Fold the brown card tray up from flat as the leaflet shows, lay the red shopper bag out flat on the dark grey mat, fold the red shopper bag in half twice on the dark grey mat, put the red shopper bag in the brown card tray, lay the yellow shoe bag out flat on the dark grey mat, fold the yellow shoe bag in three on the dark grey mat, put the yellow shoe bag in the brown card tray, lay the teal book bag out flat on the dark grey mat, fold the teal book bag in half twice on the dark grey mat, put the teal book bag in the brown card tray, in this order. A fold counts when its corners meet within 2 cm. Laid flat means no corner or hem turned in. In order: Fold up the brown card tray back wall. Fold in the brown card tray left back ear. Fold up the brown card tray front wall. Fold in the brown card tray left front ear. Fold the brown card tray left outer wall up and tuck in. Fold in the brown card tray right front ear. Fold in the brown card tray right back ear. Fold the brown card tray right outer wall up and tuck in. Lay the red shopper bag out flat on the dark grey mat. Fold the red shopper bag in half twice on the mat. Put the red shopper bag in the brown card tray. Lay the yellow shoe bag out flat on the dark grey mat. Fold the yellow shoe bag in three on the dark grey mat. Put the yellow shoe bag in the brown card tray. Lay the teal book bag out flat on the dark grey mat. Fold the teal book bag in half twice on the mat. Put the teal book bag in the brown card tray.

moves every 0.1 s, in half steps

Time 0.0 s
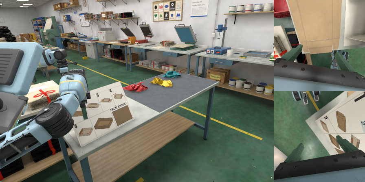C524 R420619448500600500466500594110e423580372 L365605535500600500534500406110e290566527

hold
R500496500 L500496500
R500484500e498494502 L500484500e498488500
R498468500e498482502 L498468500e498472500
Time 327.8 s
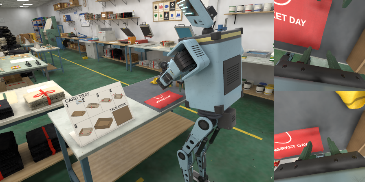C524 R573657622526593473573499568050e635597630 L595657599497600502574501568050e545612540

L500500500502498498500
hold
L500500500
Le486482509
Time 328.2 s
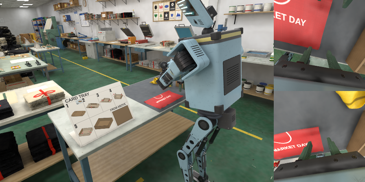C524 R573657622526593473573499568050e635597630 L595657599498600503574500568050e545612540

Le475466519
Le474462522
Le477464519
R500512498498502502497 L500512502498500502497e491470516
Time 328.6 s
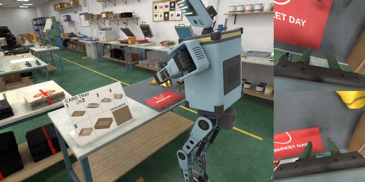C524 R573657622525593473573500568048e635597630 L594657599497600503573500568049e540605544

R497538496495502505497 L501536506495502505497e517488513
R497556495493502506500 L503552505493502506500e530506506
R498552498 L501550504
R498540500498500502500 L500538502
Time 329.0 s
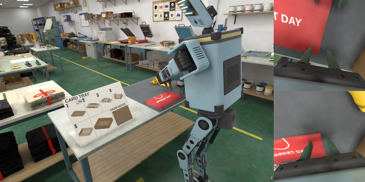C524 R572667622522593470574504567047e635601627 L595666600494600500574505567047e544604545

R500528498 L500528500e506502501
R500516498 L500516500e501496504
R502512500 L500506500
L500504500500500500500
hold
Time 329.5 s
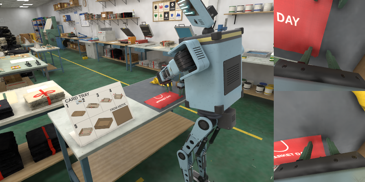C524 R572670622522593470574504567047e634602626 L595670600494600500574504567047e545604545

hold
R499510496498500502497 L498506498498500500497
R495510495498500502490 L495508495498500502490
R492508491 L492508493
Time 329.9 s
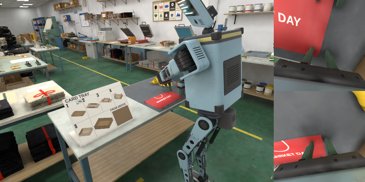C524 R572670622522593470574504567038e634602626 L595670600494600500574505567038e545604546

R492508489497500505492 L490508490496500503492
R489508488 L488508490495500503500
R492508489497500505490 L488508492496500503493
R489508488495500505490 L485508489495500505500
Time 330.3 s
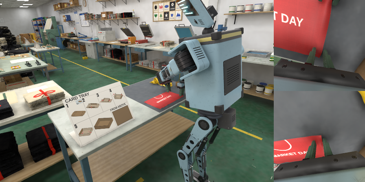C524 R571670621520593468574507567023e634602626 L594670599493600498574506567024e544604545

R492508489495500505490 L483508489493500508492
R489508486493500508490 L486508491493500508500
R487508484492498510491 L484508491495500507491
R486508482493498508492 L481508488495500507491
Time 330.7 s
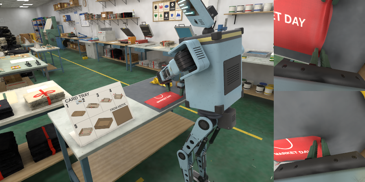C524 R570670620517592466573512567008e635603626 L593670598489599496574511567009e545604546

R484510481495500505493 L481508488495500505495
R487510484 L483508489
R487508484 L486510491
hold
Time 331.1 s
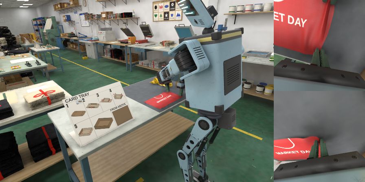C524 R569670619517592465573512567008e634603626 L592670597488599495574512566005e544604546

R491506488 L489506494
R492490489502500500500 L489488494502500500500
R494472491505500495500 L491470496505500495500
R495458497507500492495 L496458499507500492500
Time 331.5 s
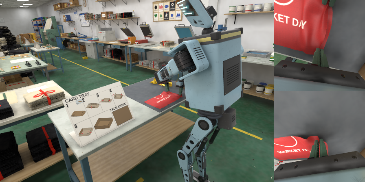C524 R567666617519593467573509567005e633602626 L590665596491600497574509567002e541604545

R500458500507500492500 L500456500507500492500
R502476500 L502472500
R502494500 L500492498502500498500
Le494494501
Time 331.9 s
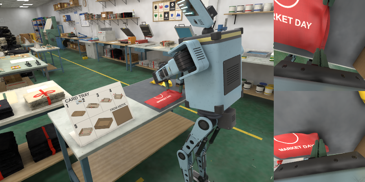C524 R568661617521593470574505567002e632599627 L590660596494600500574505567002e537603544

hold
hold
hold
hold
R481466490502500502500 L487466486502500498500
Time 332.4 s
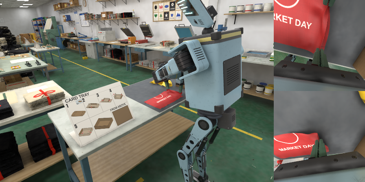C524 R568661618521593470574505567002e633599627 L590660596494600500574505567002e536601544

R461430480505500505500 L470432472505498497500
R453420469506502509500 L460424463509498496500
R453432463506502511500 L457432458513500493500
R453440461509502514500 L454436456515500493500
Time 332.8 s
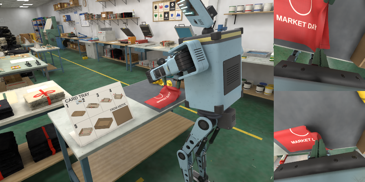C524 R559646611516595474574507567002e628594628 L582645589497600508574497567002e522599539

R448446456511502516500 L451444453517498492500
R443462451514502518500 L444460446518498490500e418494431
R436478446514504520500 L439476443520498490500e416498411
R435496444515504521500 L437492442522498489500e425508393
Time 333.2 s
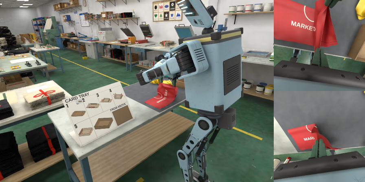C524 R547637600503598483574509566002e620592626 L570636578503597523572482567002e505597524

R436510446517504521500 L439508443522498487500e434512377
R440532447517504521500 L443530444522498487500e443516365
R443544453515502521500 L446544448522498489500e458514358
R448556456514502520500 L449556451520498490500e472510357
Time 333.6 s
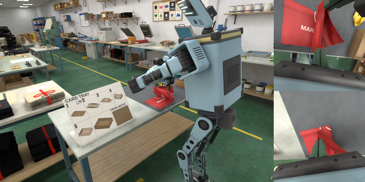C524 R534643589488599494574513566002e613595619 L557641566511591540569464563002e492600495

R449562460512504518500 L452562455520498490500e486502362
R453570461511502516500 L456570456517498492500e496498374
R458568466511502514500 L461570459515500493500e504494399
R465562470508502511500 L466566466511500494500
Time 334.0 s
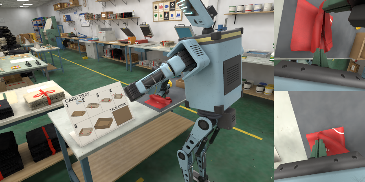C524 R523656580477597503573515566002e607601610 L546654557515584552565452558002e490599469

R473558477506502507500 L472560471505500497500
R476542484503500505500 L477548478504500499500
R481536488 L484542481
R488520492 L491526488
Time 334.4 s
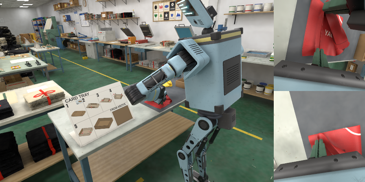C524 R519666576474597505573516566002e603605602 L541664553516582555565449557002e492599460

hold
R501502504
L504504499
hold
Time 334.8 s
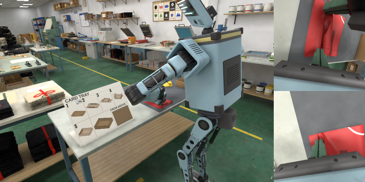C524 R518667575474596505573517566002e603605602 L540665552516582555565449557002e492599459

hold
R500500500 L500500500500500500500
hold
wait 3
R500500500 L500500500500500500500
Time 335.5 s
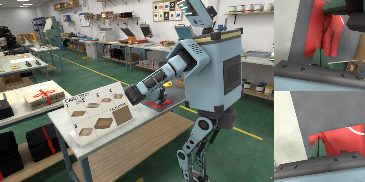C524 R518667574474596505573516566002e603605602 L540665552516582555565449557002e492599459

hold
hold
hold
R500500500500500500510 L502504500500500500507
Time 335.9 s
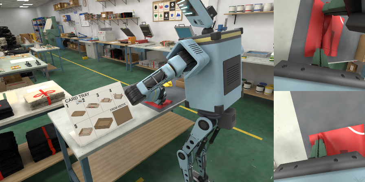C524 R518667574474596505573516566004e603605602 L540665552515582556565449557002e492599459

R500500502500500500507 L504504499498500498500
R501500504500500500504 L504504499498502498507
hold
R498498502498500500503 L500500500500500500504
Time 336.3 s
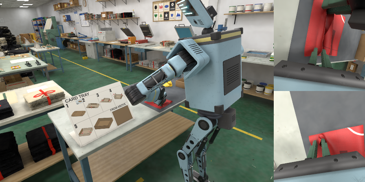C524 R518667575474596505573516566015e603605602 L541665552516582555565449557015e492599459

R493498495 L492496493
R485496487500500500510 L480492484500500500509
R484478483 L477476480
R490454490500500500516 L480454484500500500516
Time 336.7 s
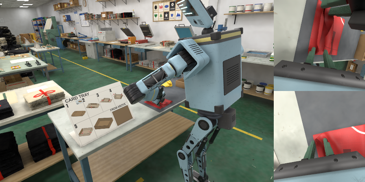C524 R515664573474596505573517566035e601604600 L537661548516582555564449557034e491595456

R498428498500500500500 L488430490
R505412503 L492418493
R505434503 L497438496
R502474502 L500474500
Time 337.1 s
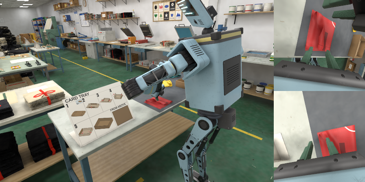C524 R515649573473596505573517566044e600597604 L536647547516582555565449557044e488587452

hold
R500500500
L500500500
R504498507502500498500 L502506502499502496496
